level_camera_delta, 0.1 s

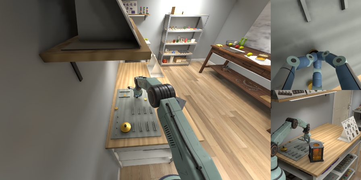R 17 676 671, -6 96 26, 71 -14 69, 0, tips 0 -3 145, 6 4 146, -4 6 146. Base. Head -5 41. Camera 712, 0 66 75, 100 0 0

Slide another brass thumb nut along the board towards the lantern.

R505501482500500500520t500515491i479488485m518486486 B500500500
